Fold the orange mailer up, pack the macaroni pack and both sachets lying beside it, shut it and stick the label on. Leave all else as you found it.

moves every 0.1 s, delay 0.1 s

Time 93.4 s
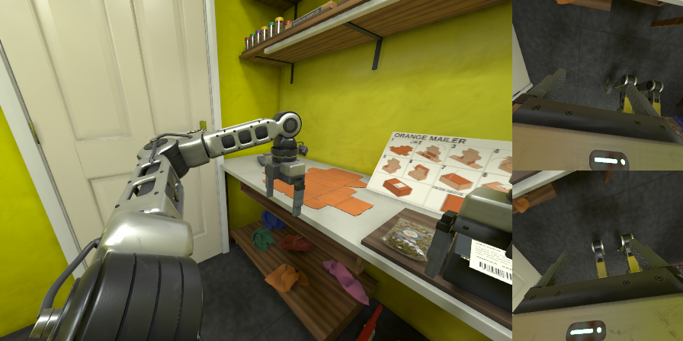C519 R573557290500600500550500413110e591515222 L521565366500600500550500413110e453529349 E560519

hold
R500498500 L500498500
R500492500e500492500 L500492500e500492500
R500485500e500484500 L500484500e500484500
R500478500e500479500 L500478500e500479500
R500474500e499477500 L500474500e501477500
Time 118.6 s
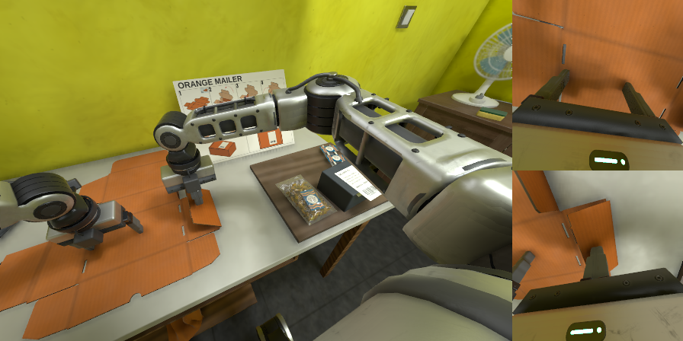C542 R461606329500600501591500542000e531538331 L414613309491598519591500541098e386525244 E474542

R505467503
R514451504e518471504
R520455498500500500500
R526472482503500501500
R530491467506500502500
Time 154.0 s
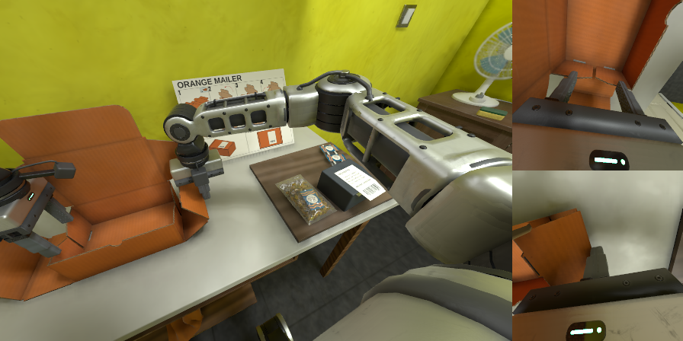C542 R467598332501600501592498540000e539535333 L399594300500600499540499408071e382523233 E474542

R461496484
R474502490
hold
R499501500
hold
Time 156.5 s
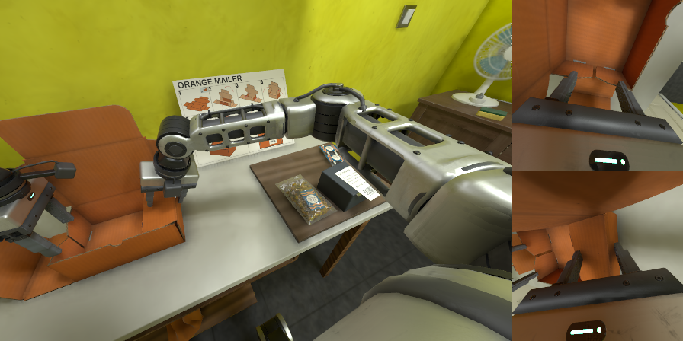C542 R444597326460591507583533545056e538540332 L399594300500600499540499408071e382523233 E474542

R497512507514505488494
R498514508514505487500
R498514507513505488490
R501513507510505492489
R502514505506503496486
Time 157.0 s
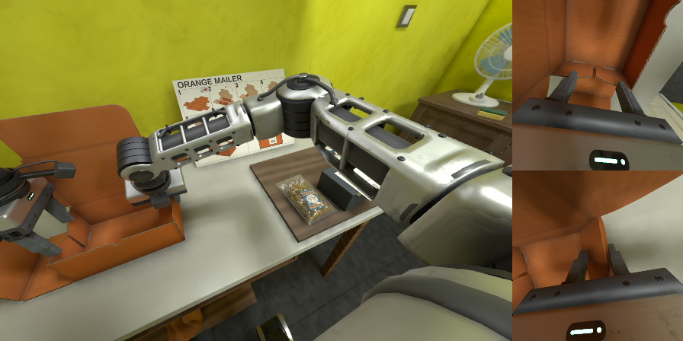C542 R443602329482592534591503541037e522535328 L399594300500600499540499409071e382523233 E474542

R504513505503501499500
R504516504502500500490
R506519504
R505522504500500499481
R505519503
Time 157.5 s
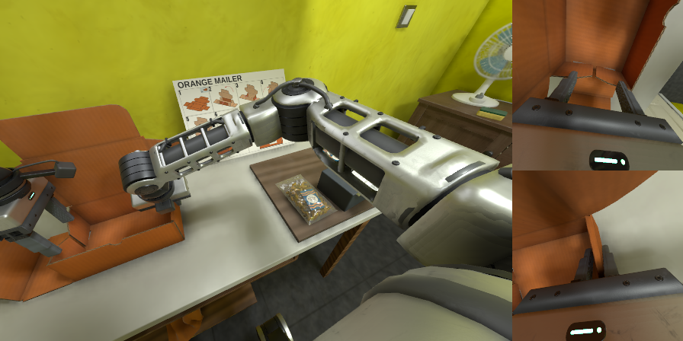C542 R445606332482590540591500541009e522536328 L399594300500600499540499408071e382523233 E474542

R502520502
R502525502
R502529502
R502530502
R502530501498501499510
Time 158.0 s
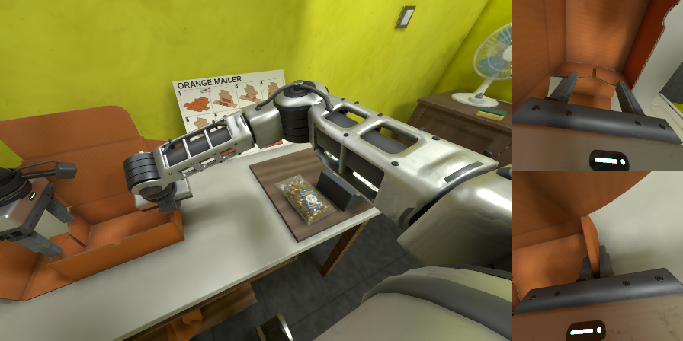C542 R445606332482590540591500541008e521537328 L399594301500600499540500408071e382523234 E474542

R502530501498501499505
hold
hold
hold
hold
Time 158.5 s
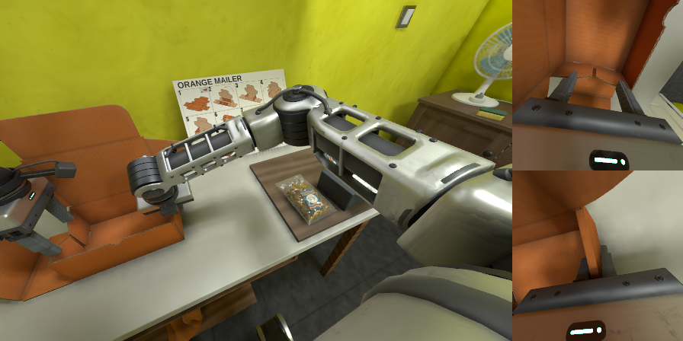C542 R445609331482591537591501541013e522539328 L399594301500600499540499408071e382523234 E474542

R501517506502501499487
hold
hold
hold
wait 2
R500517505502501500510
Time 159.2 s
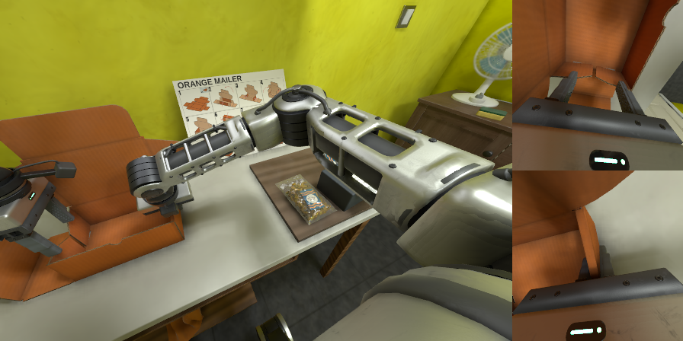C542 R446610331483591538591500541009e521539328 L399594301500600499540499408071e382523234 E474542

R500517505502501500505
hold
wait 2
R501517505502501500500
hold
hold
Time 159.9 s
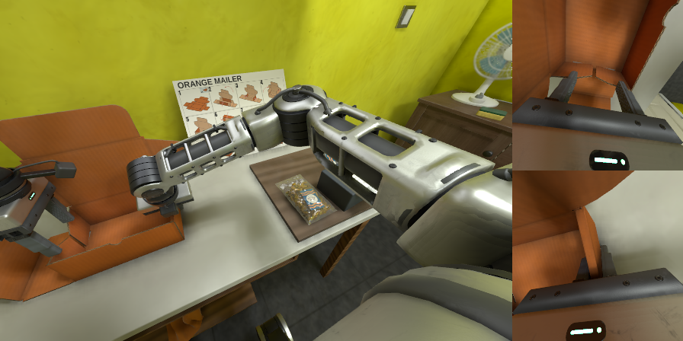C542 R446610331482591537591501541014e522539328 L399594301500600499540499408071e382523234 E474542

R501517506502501499486
hold
hold
hold
hold
hold
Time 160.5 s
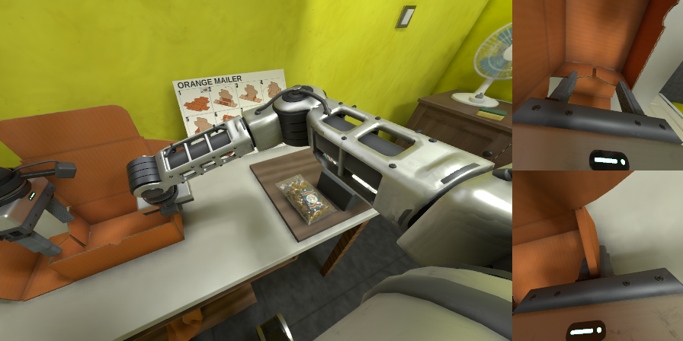C542 R446610331483591537591500541009e521539328 L399594301500600499540499408071e382523234 E474542

R500513505 L494497497
R500511505 L487483495
L478477493501496500500
L471482491501491500500
R500510505 L465493488500486500500e496497482
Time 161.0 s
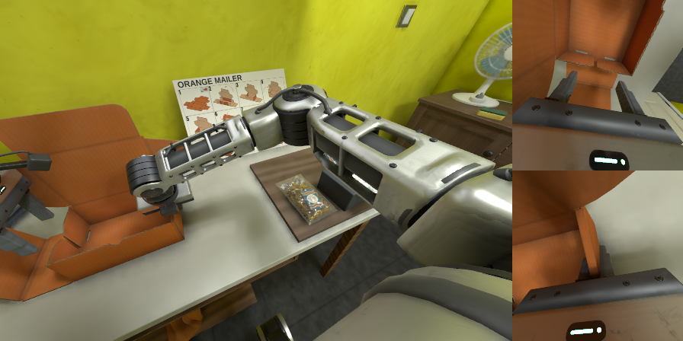C542 R446609331484591537591500541009e522538327 L393587297500600499544499410072e381522229 E474542

L461498487500484500500
L460501486500483500500
L460501486500483500500
L460501486500483501500
L463501487500481501460
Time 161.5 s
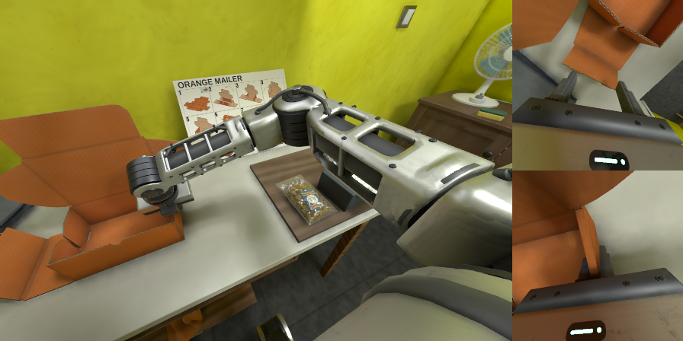C542 R446610331484591537591500541009e522539327 L371585289500600500571500429072e379523218 E474542

L476502492500470500460e499500495
L491502498500457500460e500497500
L499501501500450500462e501495500
L500501501500449500500
L500501502500449500500
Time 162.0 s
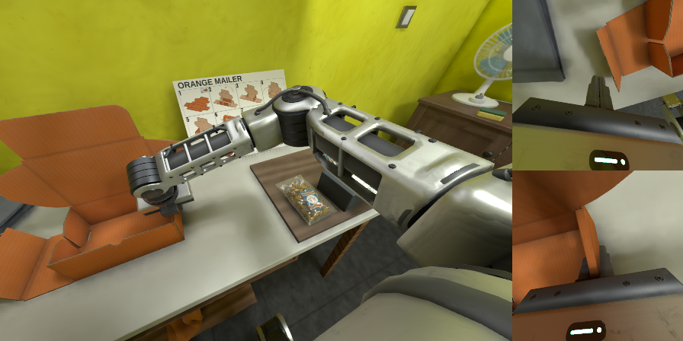C542 R446610331484591537591500541009e522539327 L365585286500600500599500488000e379523216 E474542

L500505501499452500500
L499523501499469500500
L498543501e499511505
L498554500e499514507
L500553501e499516510
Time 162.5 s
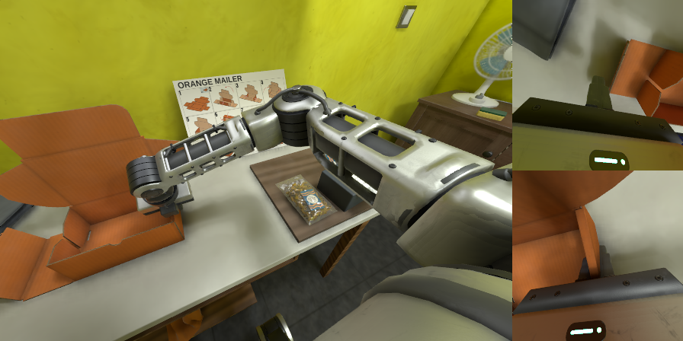C542 R446610331484591537591500541009e522539327 L365597286500600499591500542000e379525218 E474542

L510543506e500514512
L521531511501500500500e501509513
L524517512e502503511
L521507510e502499509
L513500507
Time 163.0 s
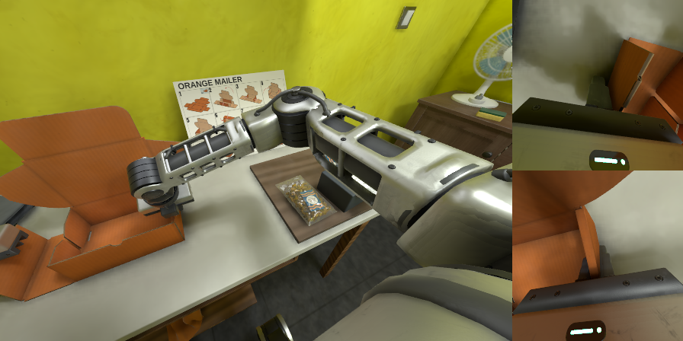C542 R446610331484591537591500541009e522539327 L373614290500600500591500542000e379531224 E474542

L507497504
L505491503
L506484504
L511474506
L517468509
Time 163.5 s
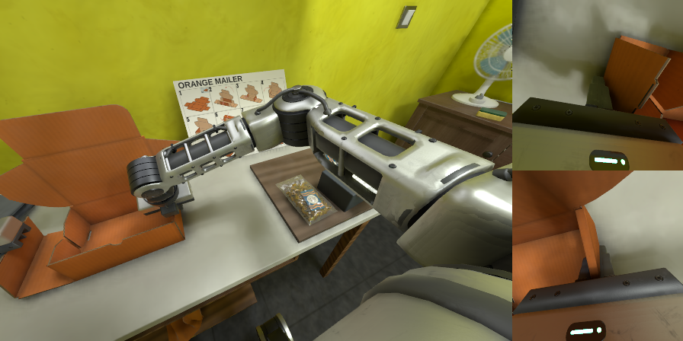C542 R446610331484591537591499541009e522539327 L375609291499600500591501542000e379529225 E474542

L525468512
L531475515
L536486517e505490515
L538497518e506492518
L524502511
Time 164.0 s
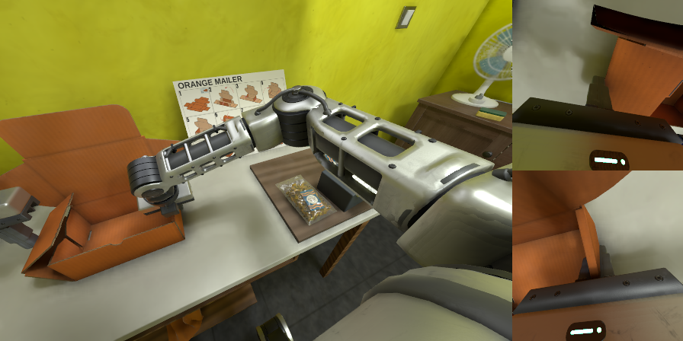C542 R446610331484591537591500541009e522539327 L390595298499600500591501542000e381522229 E474542

L508501504
hold
hold
hold
hold
L499502502
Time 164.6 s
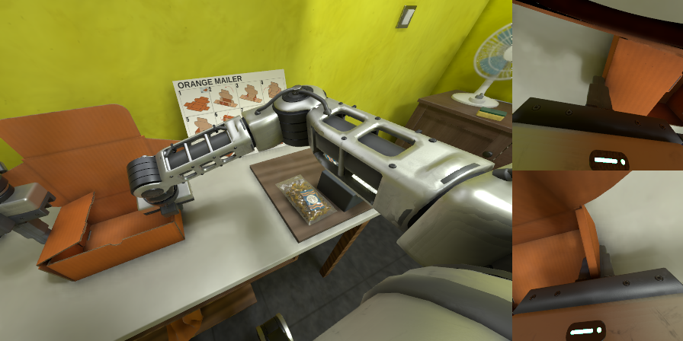C542 R446610331484591537591500541009e522539327 L393595299500600500591500542000e382522230 E474542

hold
L499501502
hold
hold
L484507496503500493500
L468512489506500486500
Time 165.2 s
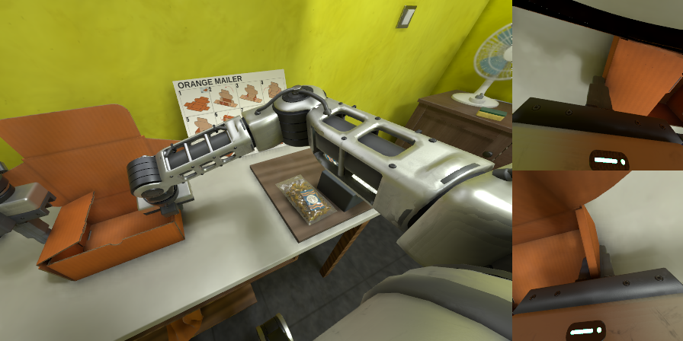C542 R446610331484591537591500541009e522539327 L392596299501600501591499541000e382522231 E474542

L458512483508500482500
L460505484508500481500
L472491489508500482500
L487480495508500482540
L504483503508500482540
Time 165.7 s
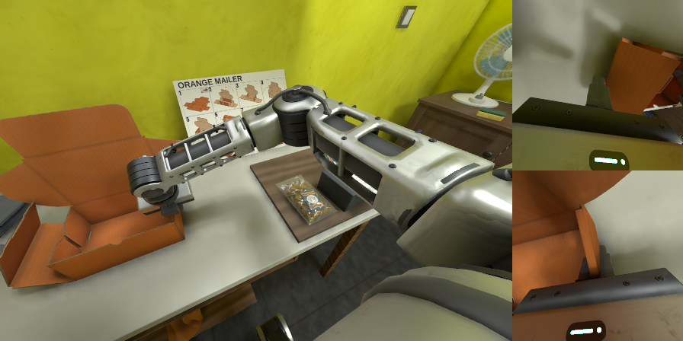C542 R446610331484591537591500541009e522539327 L375594292536592516583461538016e378531216 E474542

L516494508508500483540e500503499
L526500513507500485518e500504501
L531502516506500488500
L532504518506501495500
L531504519506501502500
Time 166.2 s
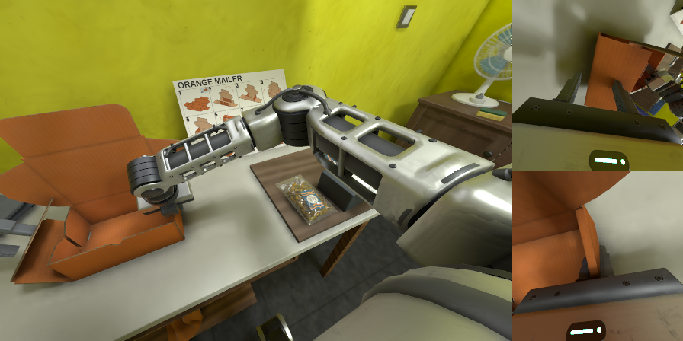C542 R446610331484591537591499541009e522539327 L388593298556579527572438531058e378534216 E474542

L528505519505499510500
L524507517503498516500
L519508515502498519500
L513508513502498519500e502486510
L506509511502497518500
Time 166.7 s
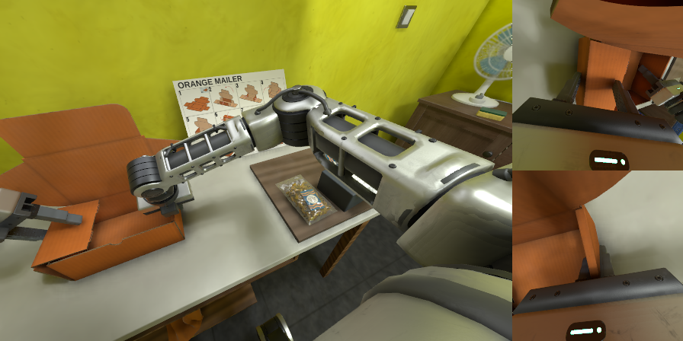C542 R446610331484591537591499541009e522539327 L399596306535588533584456530058e378531218 E474542

L501510509501496518495
R500510503502501501500 L498511507501495518500
L497512506501495518492
L496513506500494518494
R500510503 L496514506500494517490
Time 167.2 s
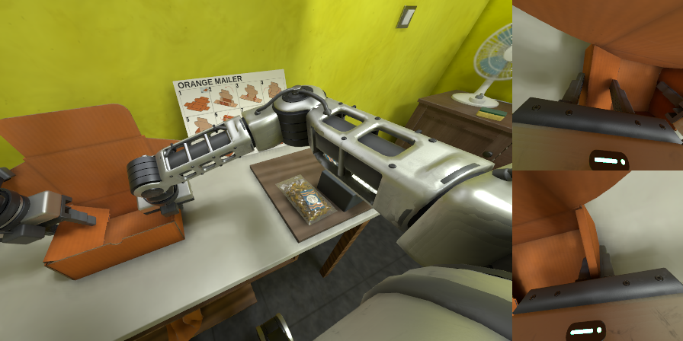C542 R446610331484591537591499540009e522539327 L399600309501593536592485536047e379525224 E474542

L493513504501496513500
L493513502502498507480
L493514501502499503500
L495516500501499501490
L493520499e498512499
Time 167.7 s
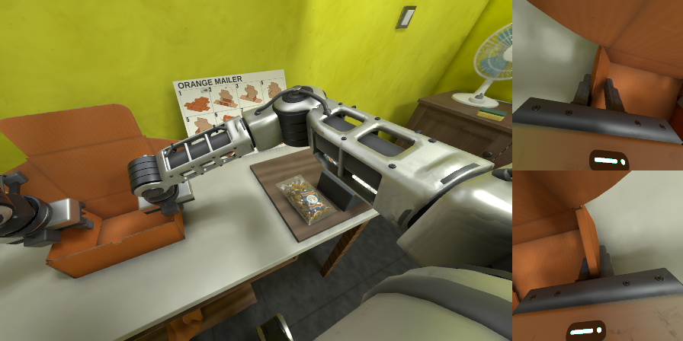C542 R446610332484591538592499540009e522539328 L396604310482590539591500541021e381525229 E474542

L494522499499500499490e498515499
L495520498499499499481
L498519499
L499524499
L499528499
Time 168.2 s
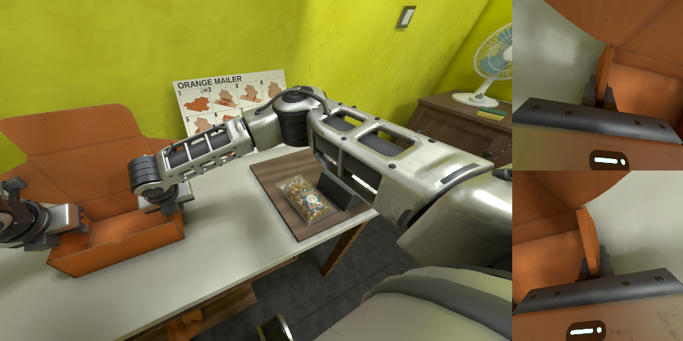C542 R446610332484591537592500539009e521539328 L394606311482590540591500541008e380528228 E474542

L499529499
L499529499498499499510
L499529498498499499506
hold
hold
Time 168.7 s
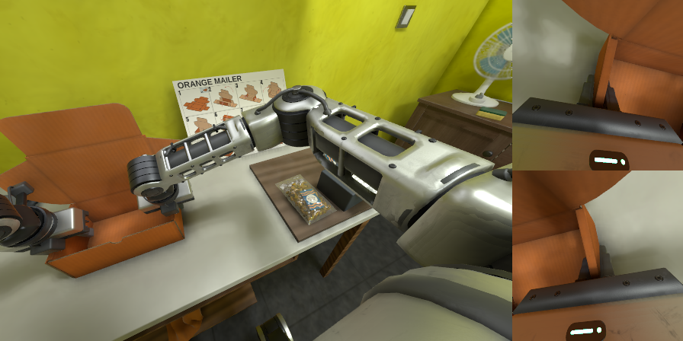C542 R446610332484591537592500540009e521539328 L395610310483591538591500541014e380529229 E474542

hold
hold
L495516502500499501486
hold
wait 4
L497516503501499500510
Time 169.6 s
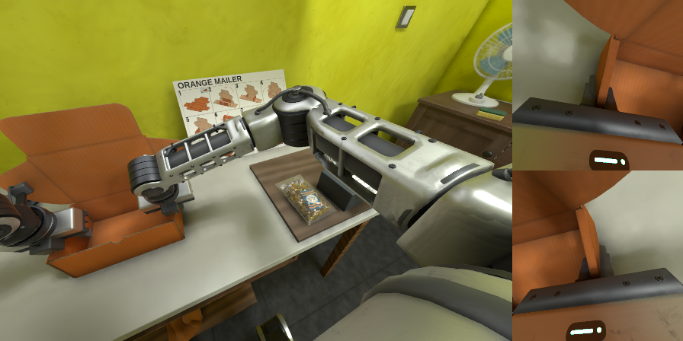C542 R446610332484591537592500540009e521539328 L394610310483591538591500541009e380529229 E474542

L497516503501499500505
hold
hold
hold
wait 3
L496516502501499501486
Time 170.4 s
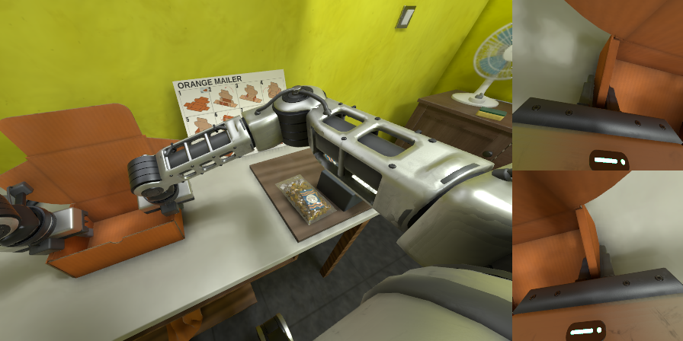C542 R446610332484591537592500540009e521539328 L394610310484591538591499541014e380529228 E474542

hold
hold
L497516503501499501500
hold
hold
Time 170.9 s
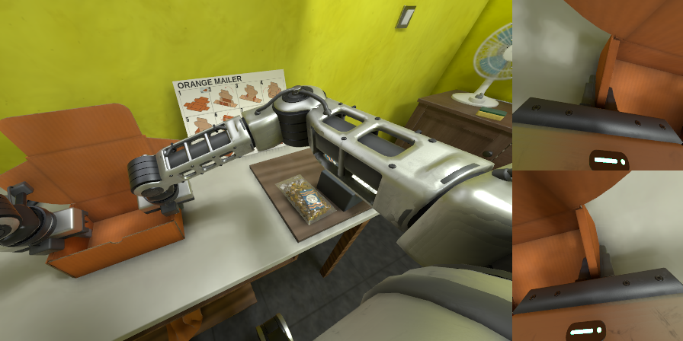C542 R446610332484591537592500540009e521539328 L394610310483591538591500541009e380529229 E474542

R499507502 L497509503
R501504502 L499503503
R514503505502500501500e512496505 L511502507
R528503508e523494509 L526502510501500500500
R536503508501500501500e532495511 L534502510
R537504507501500500500e532495510 L535503509
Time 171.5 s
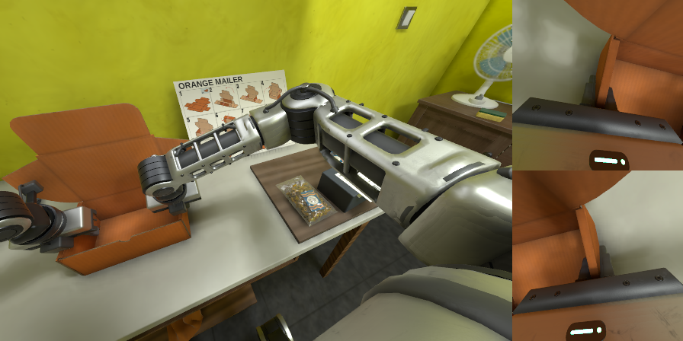C542 R452610333484591538592500539009e527538329 L400610311483591538592500540009e381529231 E474542

R536503507e532496508 L534503509
R537503507502500500500e534499507 L535502510501500500500
R537503507501501500500e535499505 L535503510
R537504507e535497503 L535503509
R536503508e534498501 L534503509
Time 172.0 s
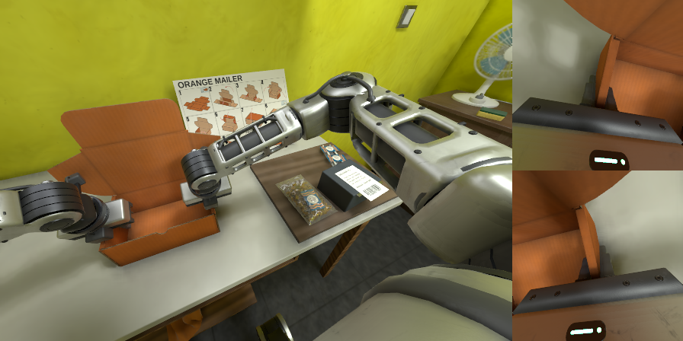C542 R473610337485591538593500537009e548535333 L420610316484591538592500538009e388530247 E474542

R536503507e535500500 L535503509501500500500
R537503507502501500500e535498497 L535502510
R537503507e536498496 L535503510501500500500e518505524
R536504507501501500500e537500494 L535503510e522504526
R534503508e536499493 L532502510501500500500
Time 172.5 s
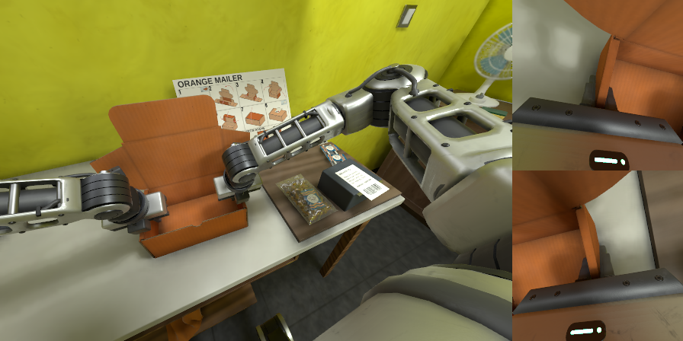C542 R490609341486591538593500536009e563532333 L437609320484591538593500537009e395530257 E474542

R522504504 L521503506
R509503502
hold
hold
R501503500502500501527 L500502500501499501527
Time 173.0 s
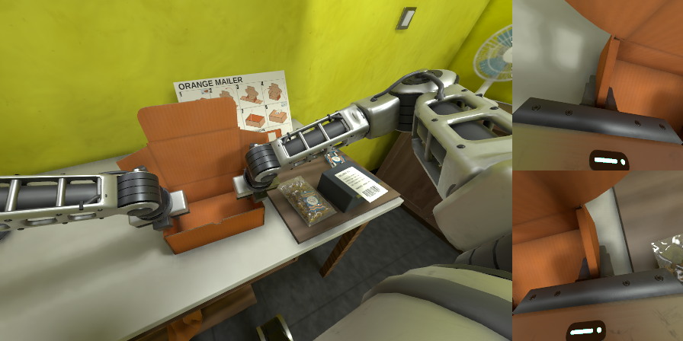C542 R499611343486591538594500535009e573534331 L446611323485591538593500536009e401532264 E474542

hold
hold
hold
R502502499 L500501499
R504487493 L503485492
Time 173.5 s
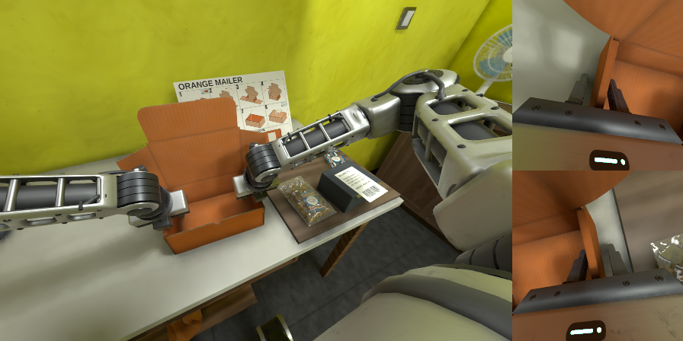C542 R499611343485591539594500535036e573534331 L446611323485591539593500537036e401531264 E474542

R506469485 L504467484
R507456482 L503455481
R509457483500499500540e514478493 L497456480501500500504e489471481
R517465488496498498540 L485464481502506500500
R527472493492498496540 L473473482504512501500
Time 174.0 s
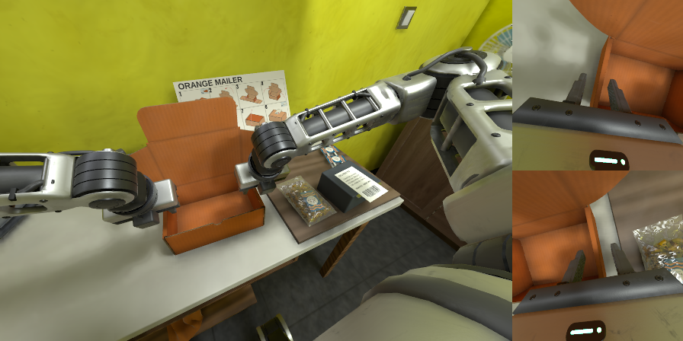C542 R503593336485591539593500536063e578527328 L446592314485590541593500536040e397522258 E474542

R536481499488497495534 L463481484506516501500
R542487503486496494500 L458484484506517501500
R545491505485496493500 L456485484506517501500
R546491505485496493500 L456486484506516501500
R546491506485495493500 L456486485507516501500e489512432
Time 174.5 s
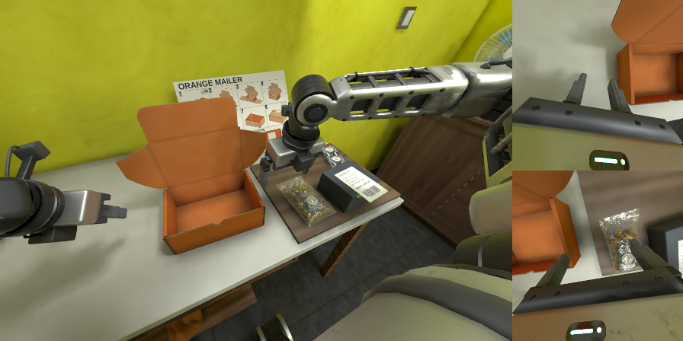C542 R523584336493598517591499542110e597525318 L426582305497585553600499507040e381521227 E474542

R543492506486496494500 L459486486506515501500
R527496503490498496500 L474491491504510501500
R510499501496499498500
L499501500
hold
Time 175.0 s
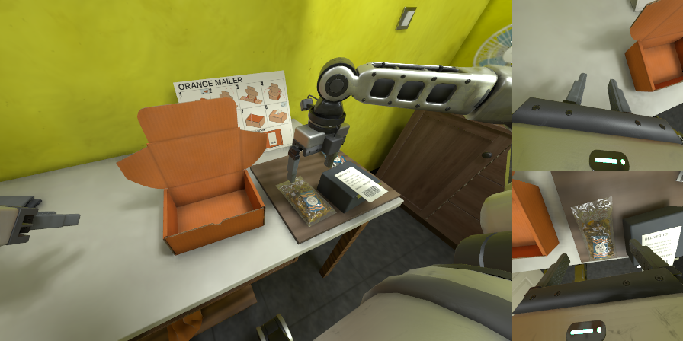C542 R537582338499600500588501547110e605527311 L412578301506581559599500489040e379526203 E474542

hold
L500500500
hold
R501500500
hold
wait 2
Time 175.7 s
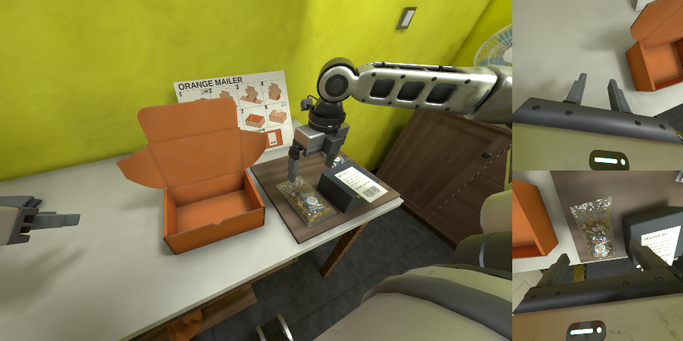C542 R538582338500600500588500547110e605527311 L412578301506581558599500490040e379526203 E474542

R499523499500500500496
R499545499500501500500
R500552499e495509505
R500545500
R500541500
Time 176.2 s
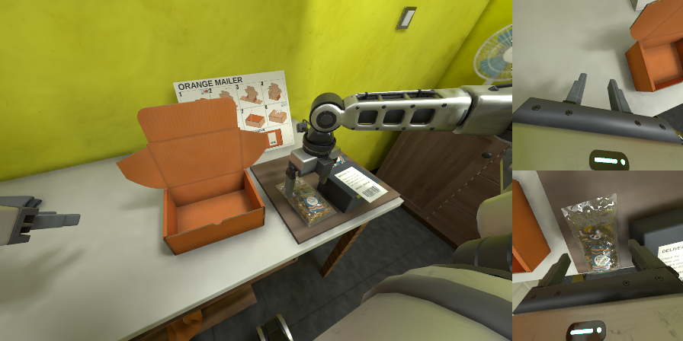C542 R537599337500600500589500546106e604531312 L412578301506581558599500490040e379526203 E474542

R500538499
R500523500
R500508500
R500500500
hold
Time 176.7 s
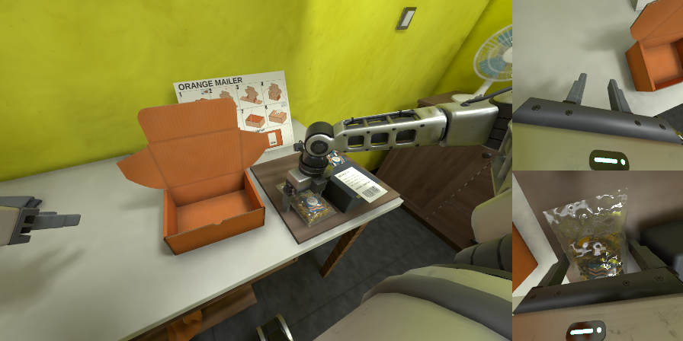C542 R537612337500600500589500546106e602534314 L412578301506581558599500490040e379526203 E474542

hold
R500500500500500500460
R500500500500500500460
R500500500500500500460
R500500500500500500490
R500500500500500500490
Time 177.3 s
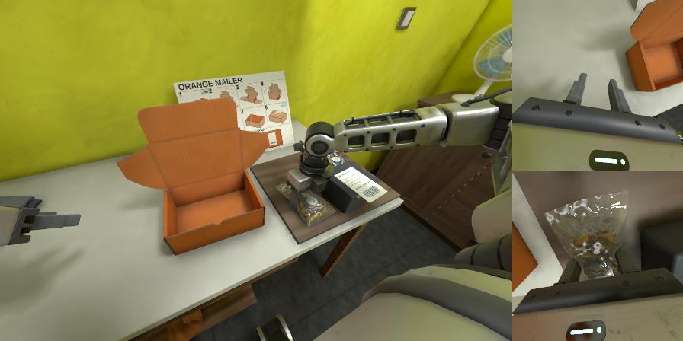C542 R537612337500600500589500546055e602534314 L412578301506581558599500490040e379526203 E474542

hold
hold
hold
hold
hold
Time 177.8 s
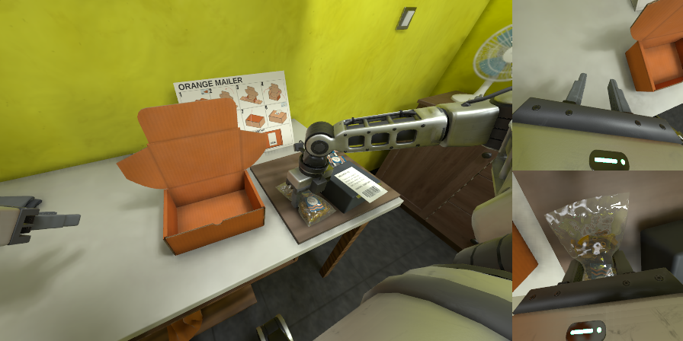C542 R537612337500600500589500546046e602534314 L412578301506581558599500490040e379526203 E474542

hold
R500499500500500500497
R500497500500500500496
R500494500
R500490500500500500497
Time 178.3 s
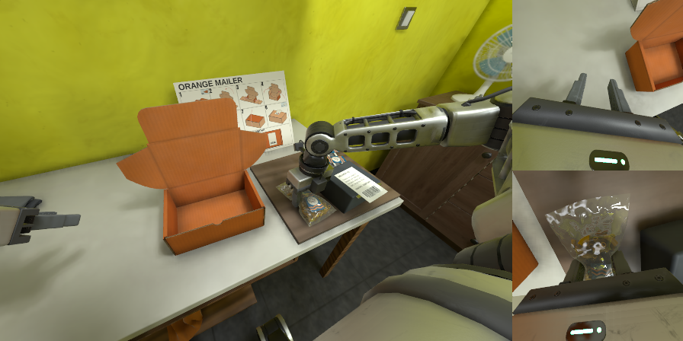C542 R537611337500600500589500546043e602534314 L412578301506581558599500490040e379526203 E474542

R500480500
R499469500500500499497
R497459499
R494454498500500500497e499487499
R490460496e495484502
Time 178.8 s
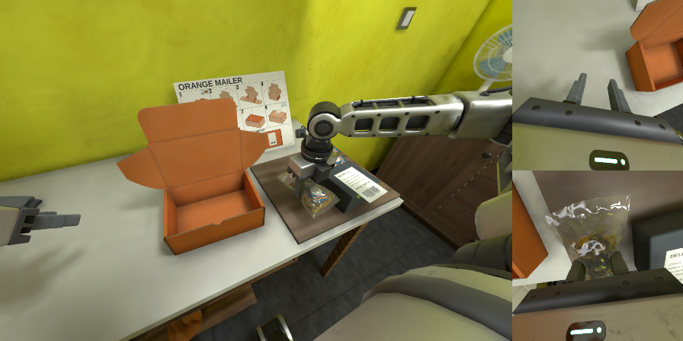C542 R537596337500600500589500546036e604530313 L412578301506581558599500490040e379526203 E474542

R488472495500500500497e492487505
R491486496e494495505
R496496499499500500497e497500503
R500500500e498499501
R500500500500500500497e500499500
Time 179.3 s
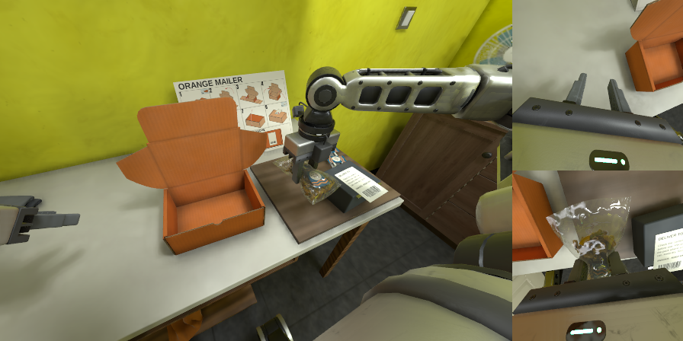C542 R533585336500600500589500546033e601526314 L412578301506581558599500490040e379526203 E474542

R500500500
R500500500500500500497
hold
R500500500500500500497
hold
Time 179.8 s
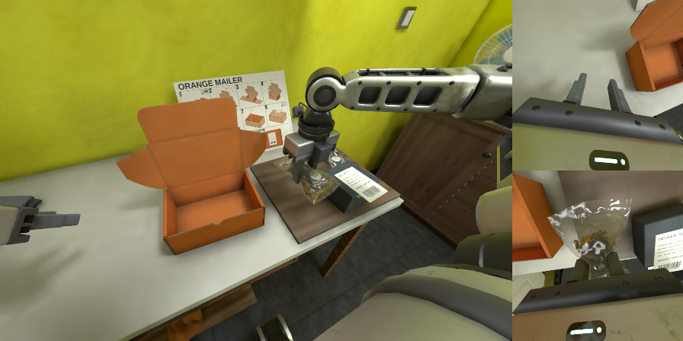C542 R533585335500600500589500546027e601526314 L412578301506581558599500490040e379526203 E474542

hold
R500500500500500500497
hold
hold
R500500500500500500497
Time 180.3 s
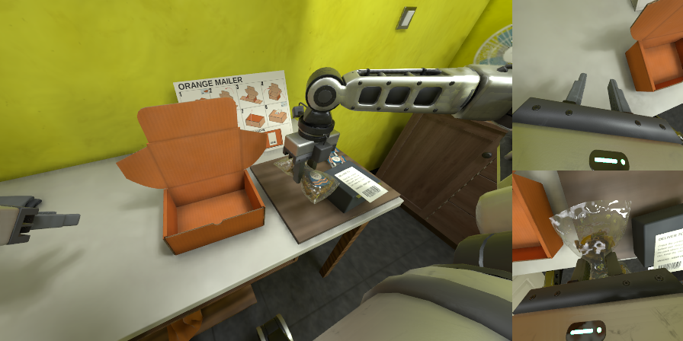C542 R533585336500600500589500546025e601526314 L412578301506581558599500490040e379526203 E474542

hold
hold
hold
R500500500500500500497
R500500500500500500496
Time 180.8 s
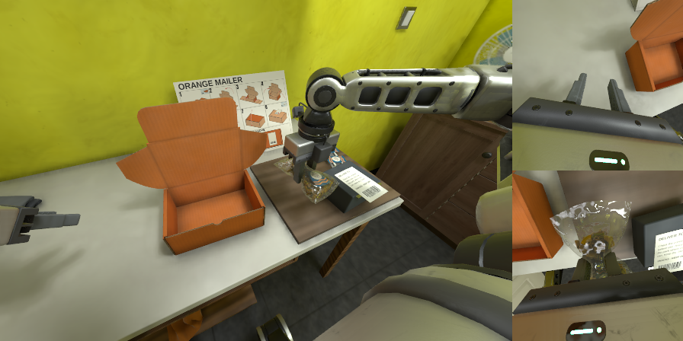C542 R533585336500600500589500546022e601526314 L412578301506581558599500490040e379526203 E474542

hold
hold
hold
hold
R488483496500499500497
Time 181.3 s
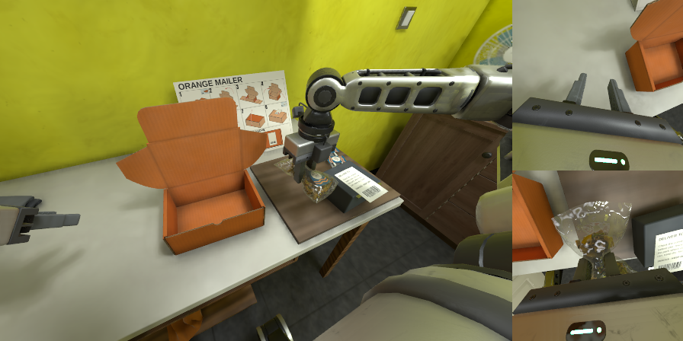C542 R533585336500600500589500546021e601526314 L412578301506581558599500490040e379526203 E474542

R477469492500496500496
R476473491500490500500
R481488493500484500500
R481497494500481500500
R477500494500480500500
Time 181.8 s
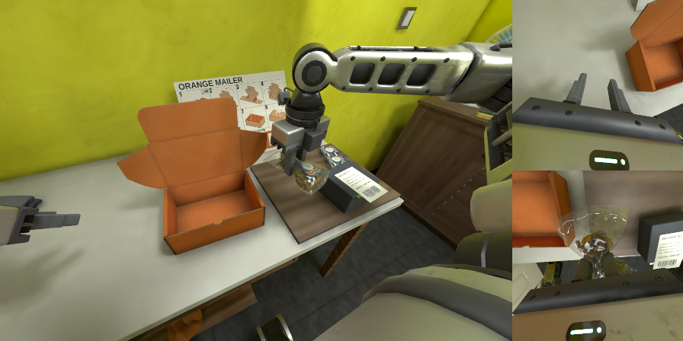C542 R524576332500600500582500558018e595521318 L412578301506581558599500490040e379526203 E474542

R476502494500480500500e478492511
R477504495500481500500
R477505496500481500500
R475506496500481500500
R473506496500480500497
